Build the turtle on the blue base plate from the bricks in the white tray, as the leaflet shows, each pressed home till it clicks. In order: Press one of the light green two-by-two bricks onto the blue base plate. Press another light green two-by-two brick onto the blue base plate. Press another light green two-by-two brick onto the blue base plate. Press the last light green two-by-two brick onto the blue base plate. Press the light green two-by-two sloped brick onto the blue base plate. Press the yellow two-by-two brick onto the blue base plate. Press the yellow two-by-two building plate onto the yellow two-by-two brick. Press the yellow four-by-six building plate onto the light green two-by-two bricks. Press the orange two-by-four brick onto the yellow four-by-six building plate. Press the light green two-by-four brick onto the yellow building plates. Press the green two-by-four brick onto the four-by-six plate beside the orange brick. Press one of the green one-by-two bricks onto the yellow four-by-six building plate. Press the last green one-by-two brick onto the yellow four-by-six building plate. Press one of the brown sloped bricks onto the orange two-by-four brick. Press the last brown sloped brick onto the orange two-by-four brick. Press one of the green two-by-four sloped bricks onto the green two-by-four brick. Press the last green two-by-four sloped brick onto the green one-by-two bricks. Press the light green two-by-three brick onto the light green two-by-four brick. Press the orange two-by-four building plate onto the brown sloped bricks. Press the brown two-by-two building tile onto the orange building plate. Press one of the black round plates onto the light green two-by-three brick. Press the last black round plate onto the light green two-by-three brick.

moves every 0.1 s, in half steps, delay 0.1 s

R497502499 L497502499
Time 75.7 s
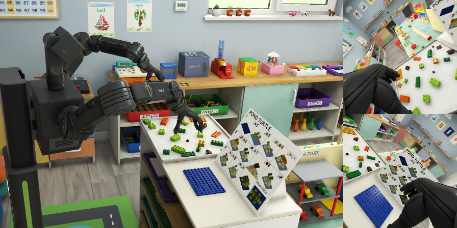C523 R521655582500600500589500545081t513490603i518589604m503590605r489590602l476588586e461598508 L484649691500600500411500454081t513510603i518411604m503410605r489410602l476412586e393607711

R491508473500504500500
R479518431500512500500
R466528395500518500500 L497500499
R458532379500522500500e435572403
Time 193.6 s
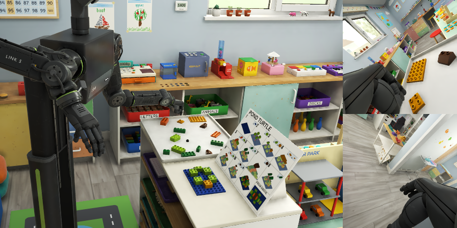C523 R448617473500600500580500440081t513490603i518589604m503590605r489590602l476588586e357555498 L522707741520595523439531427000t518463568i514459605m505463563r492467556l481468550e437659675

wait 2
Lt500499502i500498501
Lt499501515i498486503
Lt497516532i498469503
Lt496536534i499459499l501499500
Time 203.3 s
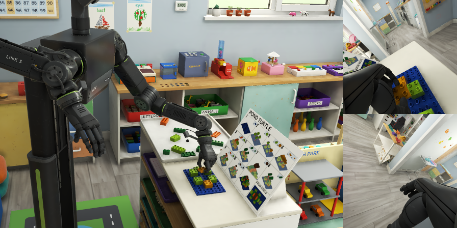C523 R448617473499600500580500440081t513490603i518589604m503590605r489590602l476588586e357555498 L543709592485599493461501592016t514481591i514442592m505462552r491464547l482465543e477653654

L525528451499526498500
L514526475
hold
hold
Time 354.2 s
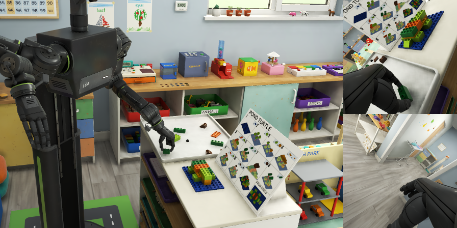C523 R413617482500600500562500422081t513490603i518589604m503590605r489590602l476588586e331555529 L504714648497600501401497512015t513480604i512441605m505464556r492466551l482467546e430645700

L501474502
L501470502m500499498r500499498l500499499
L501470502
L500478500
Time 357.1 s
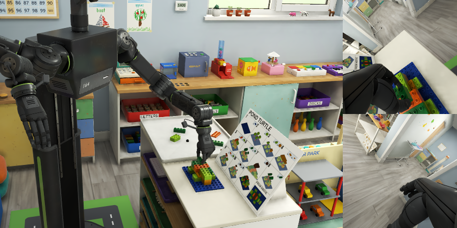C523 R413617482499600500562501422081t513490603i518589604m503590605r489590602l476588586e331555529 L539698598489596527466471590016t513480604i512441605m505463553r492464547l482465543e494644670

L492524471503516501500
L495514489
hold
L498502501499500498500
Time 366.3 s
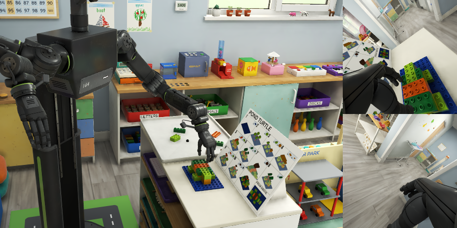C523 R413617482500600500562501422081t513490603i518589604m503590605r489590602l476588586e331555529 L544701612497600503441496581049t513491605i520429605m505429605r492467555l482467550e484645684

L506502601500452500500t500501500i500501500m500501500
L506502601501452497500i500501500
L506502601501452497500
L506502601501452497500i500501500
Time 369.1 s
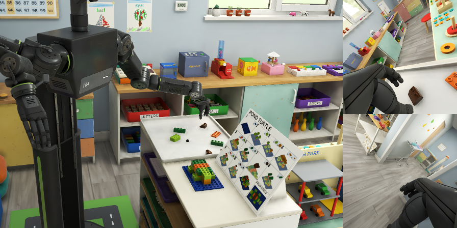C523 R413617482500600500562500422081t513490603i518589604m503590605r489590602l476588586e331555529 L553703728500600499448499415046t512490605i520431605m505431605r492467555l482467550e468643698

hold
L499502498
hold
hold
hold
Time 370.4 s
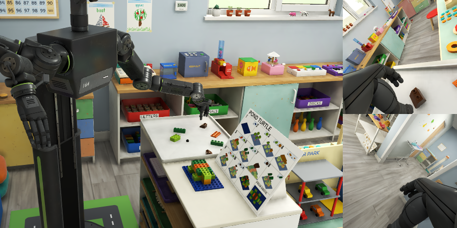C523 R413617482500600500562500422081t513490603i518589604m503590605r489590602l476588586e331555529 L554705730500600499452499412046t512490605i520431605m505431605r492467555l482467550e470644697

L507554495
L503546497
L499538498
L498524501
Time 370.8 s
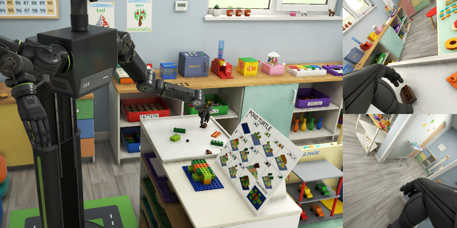C523 R413617482500600500562500422081t513490603i518589604m503590605r489590602l476588586e331555529 L556714729500600500452500412046t512490605i520431605m505431605r492467555l482467550e475645693

hold
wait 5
L501502502
hold
hold
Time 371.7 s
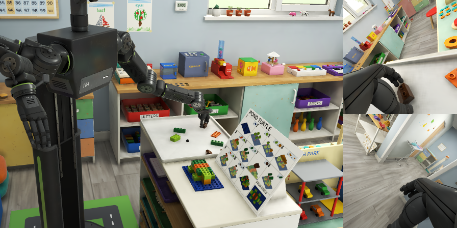C523 R413617482500600500562500422081t513490603i518589604m503590605r489590602l476588586e331555529 L555716729500600500452500412046t512490605i520431605m505431605r492467555l482467550e476645691

hold
Lt500497500i500503500m500503500
Lt500492500i500508500m500508500
Lt500495500i500506500m500506500
Lt501488498i499506499m500505499r500500499l500500499
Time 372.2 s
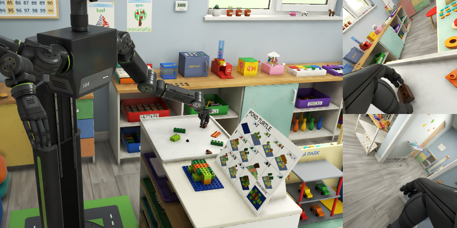C523 R413617482500600500562500422081t513490603i518589604m503590605r489590602l476588586e331555529 L556716729500600500452500412043t512489605i520433605m505433605r492467555l482467550e476645691

Lt500499500i500502500m500501500r500500501l500501500
Lt500497500i500505500m500504500
Lt500494499i500503500m500503500r500499500
Lt502476492i499510497m500510496r500500498l500499498
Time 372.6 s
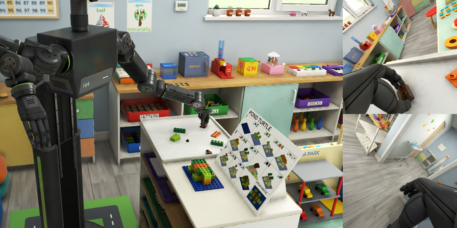C523 R413617482500600500562500422081t513490603i518589604m503590605r489590602l476588586e331555529 L556716729500600500452500412030t513482604i520440605m505439605r492467556l482468550e476645691

Lt505462483i498517494m500516493l501500498
Lt505461481i498520493m499518492r500500497l501499498
L500500500t505461481i498522493m499520492l501500498
L500490500r500500498
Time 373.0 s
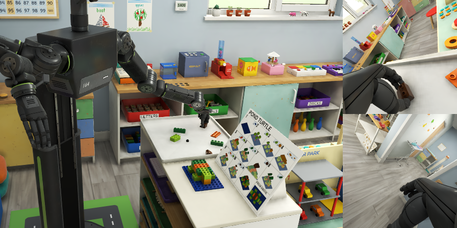C523 R413617482500600500562500422081t513490603i518589604m503590605r489590602l476588586e331555529 L556716729500600500452500412025t513478604i520441605m505440604r492466553l483467548e476645691

L498478501t504464483i497520494m499519493r500500498l500500498
L498460501t504469487i497516495m499515495r500500498l500500498
L498450501t503475491i498512496m499512496r500500498
L500460500t503480494i499510498m500509497r500500498l500500498
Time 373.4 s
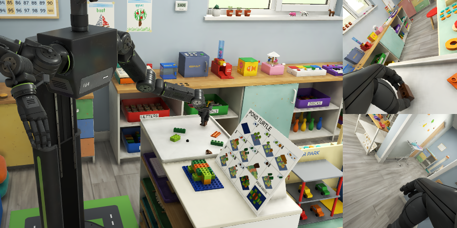C523 R413617482499600500562500422081t513490603i518589604m503590605r489590602l476588586e331555529 L555712729500600500453500412026t513479604i520441605m505441605r492466551l482467546e474645693

L500478500t502483495i499509498m500508498r500500498
Lt501484496i499508498m500507498
Lt501486496i499508498m500506498r499499499l500499499
Lt501485496m500507498
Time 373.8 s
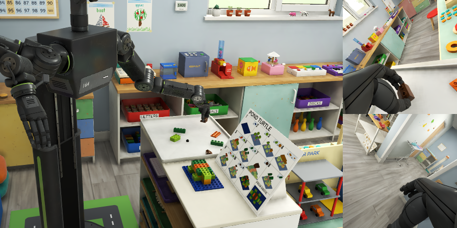C523 R413617482500600500562500422081t513490603i518589604m503590605r489590602l476588586e331555529 L555707729500600500452500412027t513480604i520441605m505440605r492466549l482467544e472644695

Lt502479494i499510498m500509497
L496492495500506500500t503470488i499515495m500514494r500499499l500499499
L492476486500516500500t503468487i499517495m499515494
L482466471500528500500t503468487i498518495m499516494r500499499
L472466451500538500500i498517495r500499499e434492540
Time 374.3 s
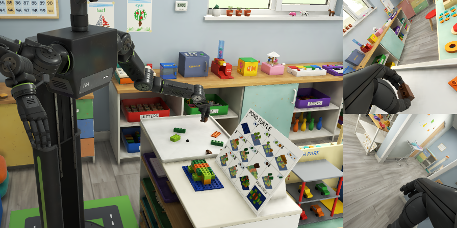C523 R413617482499600500562500422081t513490603i518589604m503590605r489590602l476588586e331555529 L555706728500600500450500414026t513479604i520441605m506441605r492465547l482465543e470644696

L463472435500544500500t503470488i498516495m500515495e427490538
L460480423500546500500t502474491i499513496m500512496e429490533
L461488419498548501500t502479493i499511497m500510497e435490526
L463496418498548501500t501482495i499509498m499508497e443488523
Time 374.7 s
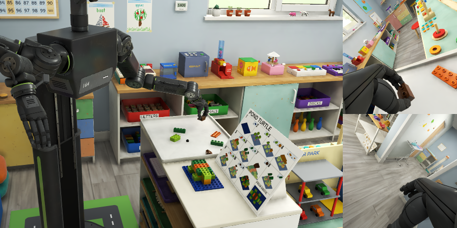C523 R413617482500600500562500422081t513490603i518589604m503590605r489590602l476588586e331555529 L550701719500600501431501428026t513480604i520441605m506441605r492464547l482465542e459643702

L464498417498548501500t501485496i499507498m499507498e451486522
L465500415498548501500t501487497i499507499m499506498e459484521
L467500414498548501500t501487497i499506499e464482519
L469502413498548501500t501482495i499509498m500508497e473482519
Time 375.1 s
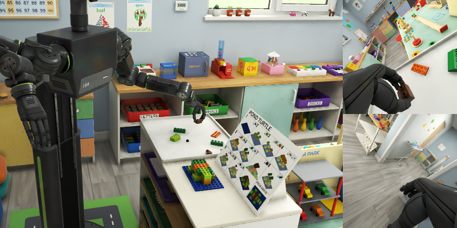C523 R413617482500600500562500422081t513490603i518589604m503590605r489590602l476588586e331555529 L544699705500600501414501449027t513480604i520441605m505441605r492464547l482465542e450642705

L471502412498548501500t502476493i498512497m500511497e482480518
L475500413500548500500t502474491i498513496m500512496e490480519
L479500411500548500500t503473490i498514496
L481500411498548501500t502474491i499513496
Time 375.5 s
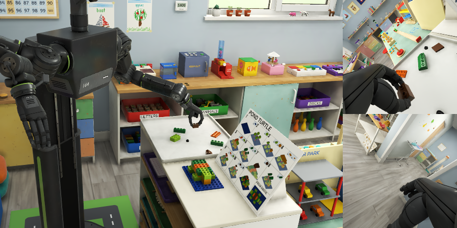C523 R413617482500600500562500422081t513490603i518589604m503590605r489590602l476588586e331555529 L539699691500600501403500475026t513480604i519441605m505441605r492464547l482465542e447639708

L484500412498548501500t502475492
L486500411498548501500
L489500409500548500500t502479493i499511497m499510496
L491500409498548501500t502481495i499509498m499509497
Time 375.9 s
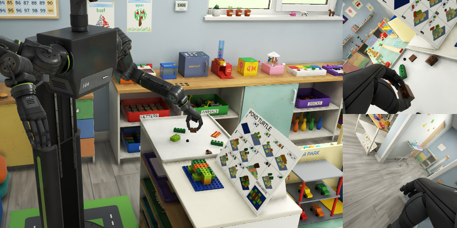C523 R413617482500600500562500422081t513490603i518589604m503590605r489590602l476588586e331555529 L536699676500600501400500502026t513480604i520441605m506441605r492464547l482465542e448636710

L496500409498548501500t502483495m499508497
L498500410498548501500i499508498
L502500409500548500500t501484496m500507498
L503500410500548500500t501481495i499510498m500508498
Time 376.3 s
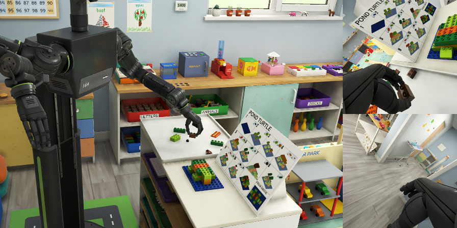C523 R413617482500600500562500422081t513490603i518589604m503590605r489590602l476588586e331555529 L535698660500600501405500530026t514480604i520441605m505441605r492464547l482465542e455634711

L506498409498548501500t502475492i499513497m500511496
L509498410498548501500t502474491
L512498411498548501500t502476492
L514500412500548500500t501478493i498512497m499510496
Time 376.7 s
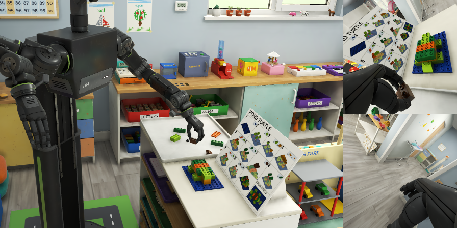C523 R413617482500600500562500422081t513490603i518589604m503590605r489590602l476588586e331555529 L536698645500600501416500555026t514479604i520441605m505441605r492464547l482465542e466633708

L516498412499548498500t501480494i498511497m499510497
L520498412497548499500t501481494i499510497m500509497
L522498411497548499500m500508497
L525500412498548501500t501482495
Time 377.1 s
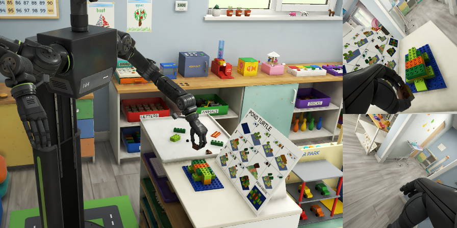C523 R413617482500600500562500422081t513490603i518589604m503590605r489590602l476588586e331555529 L538698630501600501435500576026t513480604i520441605m505441605r492464547l482465542e477634702

L526502414500548500500t501480494m500509497
L528506415500546500500t502478493i498511498m500510497
L525514423499542498500t502477492i498512497
L520526438497536499500
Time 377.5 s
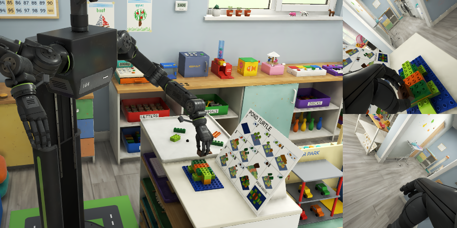C523 R413617482499600500562500422081t513490603i518589604m503590605r489590602l476588586e331555529 L542698615501600501458499591026t513480604i520441605m506441605r492464547l482465542e487638691

L512528461497526499500t502478493i499512497
L507520480t502479493i499511497
L501508493500506500500
Lt502481494m499510497
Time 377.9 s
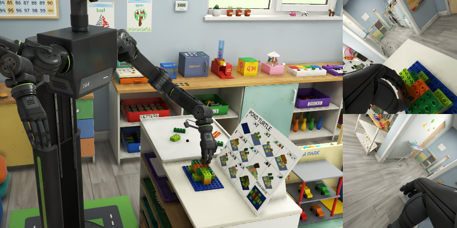C523 R413617482499600500562501422081t513490603i518589604m503590605r489590602l476588586e331555529 L545702607501600500474500597026t513479604i520441605m506441605r492464547l482465542e492640682

Lt502481495i499510498m499509497
L500502500499500498500t501482495
hold
hold
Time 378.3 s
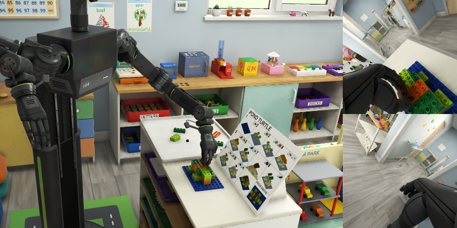C523 R413617482500600500562501422081t513490603i518589604m503590605r489590602l476588586e331555529 L545702606501600500475500597026t513480604i520441606m505441605r492464547l482465542e492641681

L499506503t501482495i499509497m500508497
L500510504498498501500t502481494i499510497m500509497
L500510504t502479494
Lt502476492i498512497m499511496
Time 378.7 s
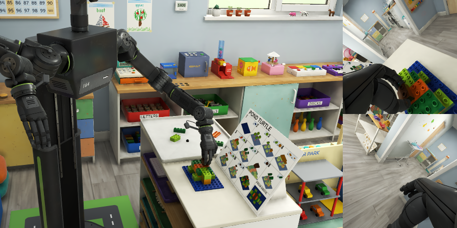C523 R413617482500600500562501422081t513490603i518589604m503590605r489590602l476588586e331555529 L545702606502600500475500597026t513480604i520441605m505441605r492464547l482465542e492641681

L499506503t503473490i498514496m499513495
L498508501
L498508501t503472490
L500508500
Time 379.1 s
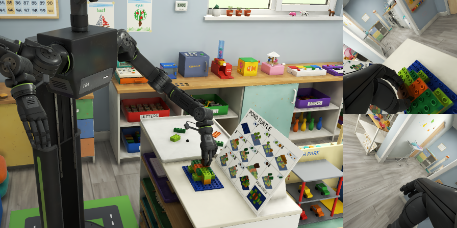C523 R413617482500600500562501422081t513490603i518589604m503590605r489590602l476588586e331555529 L545704607501600499474501597026t513479604i519441605m505441605r492464547l482465542e491641681

Lt502474491m500512496
Lt502476492i499512497m500511496
Lt502478493i499511497m500510497
Lt501479493m499509497
Lt501480494
Li499510498
L499506503t501479494m500509497
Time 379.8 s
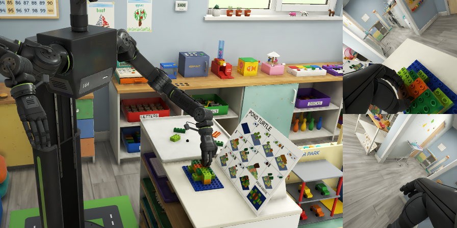C523 R413617482500600500562501422081t513490603i518589604m503590605r489590602l476588586e331555529 L545704607501600499474501597026t513480604i519441605m505441605r492464547l482465542e491641680

L499510503
L501514502
L501516502
L501518502t502477493i499512497m500510497
L501520502t502474491i499513496m500511496
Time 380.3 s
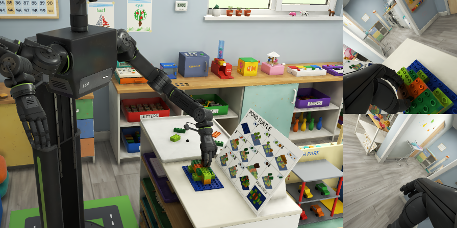C523 R412617482500600500562500422081t513490603i518589604m503590605r489590602l476588586e331555529 L545705607501600499474501597026t513480604i520441605m505441605r492464547l482465542e491642680

L501520502m499512496
L499522503t502473490i499513496
L499524503t503470488i498514496m499513496
Lt503469488i498516496m500514495
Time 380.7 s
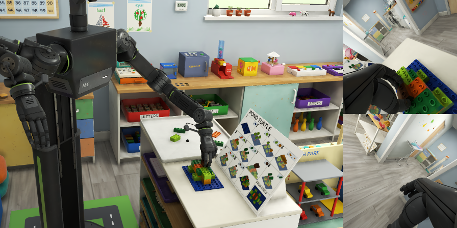C523 R412617482500600500562500422081t513490603i518589604m503590605r489590602l476588586e331555529 L545705607501600499474502597026t513480604i520442605m505441605r492464547l482465542e491642680

L501516502t503468487i498516495m500515494
L501506502t503467486i498517495
L499500503t503468488i499516496m499515495
Lt503470489i499515496m499514495
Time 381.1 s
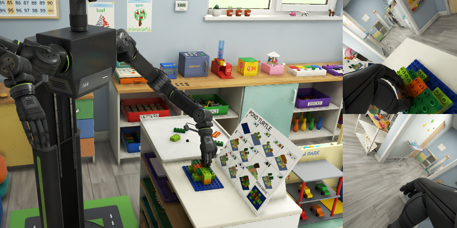C523 R412617482500600500562500422081t513490603i518589604m503590605r489590602l476588586e331555529 L545705607502600499474501597025t513480604i519442605m506442604r492464547l482465542e491642680

Lt502473490i499514496m499512496
Lt502478493i498512497m500510497
Lt501482495i499509498m500508498
Lt501485496i499508498m500507498
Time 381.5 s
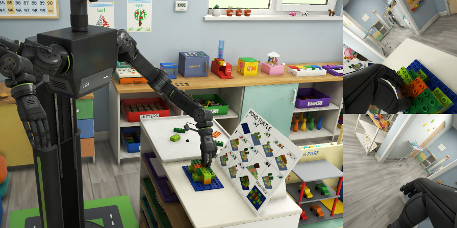C523 R413617482500600500562501422081t513490603i518589604m503590605r489590602l476588586e331555529 L545705607501600499474501597026t513480604i520441605m505441605r492464547l482465542e491642680

Lt500489498i500506499m500505499
Lt500496499i500502499m500502499
Lt500500499i500499500m500499500
Lt500501500m500499500
L501502502t500501500i500498500m500498500
Lt500502500i500498500m500498500
Lt500506500i500495500m500495500r500501501l500500501
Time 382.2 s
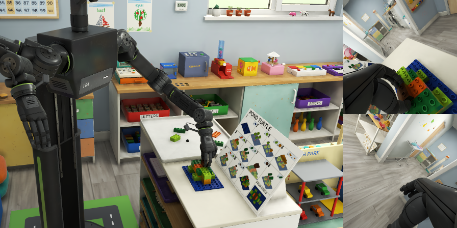C523 R413617482500600500562501422081t513490603i518589604m503590605r489590602l476588586e331555529 L545705607501600499474501597031t513482604i520439605m505439605r492464547l482465542e491642680

Lt500506500i500495500m500495500r500502503
Lt500504500i500497500m500497500r500501505l500501503
L498502501l501502505
Lr500500502
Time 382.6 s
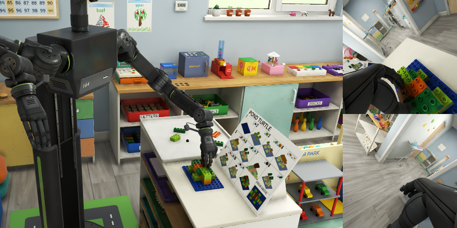C523 R413617482500600500562501422081t513490603i518589604m503590605r489590602l476588586e331555529 L545705607501600499474501597041t513487604i520434605m506434605r492466549l482465544e491642680

Lr500500503l500500503
Ll500500501
Ll500500501
L498498501r500500502l500500501
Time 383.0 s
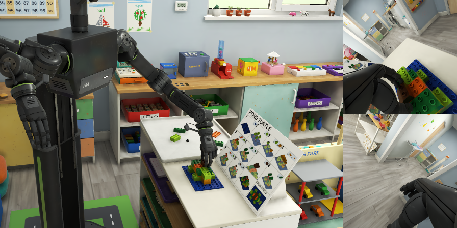C523 R413617482500600500562501422081t513490603i518589604m503590605r489590602l476588586e331555529 L545705607501600499474501597041t513488604i520434605m506434605r492466554l482467548e491642680

L498488501l500500501
L499478503
L501468502
L501466502
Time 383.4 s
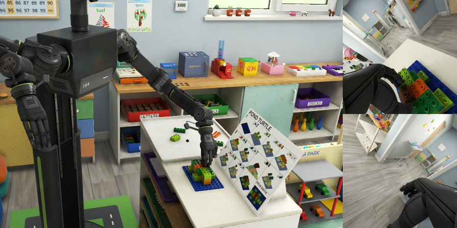C523 R413617482500600500562501422081t513490603i518589604m503590605r489590602l476588586e331555529 L545703607501600499474501597041t513488604i520434605m506434605r492466555l482467549e491641681

L500474500
L498486501
hold
hold
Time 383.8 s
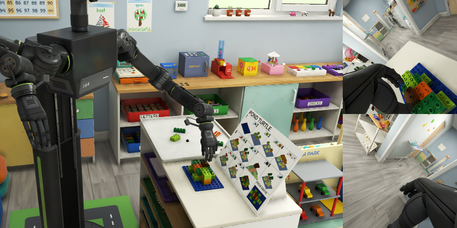C523 R413617482500600500562501422081t513490603i518589604m503590605r489590602l476588586e331555529 L545699607501600499474501597041t513488604i520434605m506434605r492466555l482467549e492639683

hold
L499496503
L499490503
hold
L500494500
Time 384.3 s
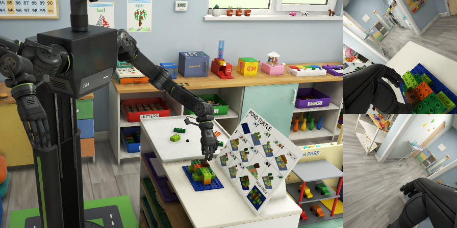C523 R413617482500600500562501422081t513490603i518589604m503590605r489590602l476588586e331555529 L545698607501600499474501597041t513488604i520434605m506434605r492466555l482467549e492639683

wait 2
L498502501
hold
B500499504
B501498514
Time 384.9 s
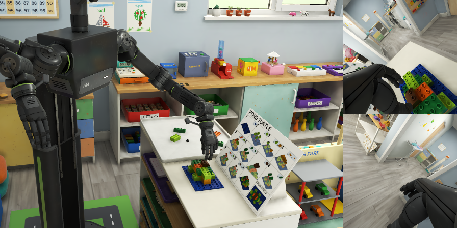C523 R413617482500600500562501422081t513490603i518589604m503590605r489590602l476588586e331555529 L545697607501600499474501597041t513488604i520434605m506434605r492466555l482467549e492639683

B502495528
B504493542
B505490554
B506489563
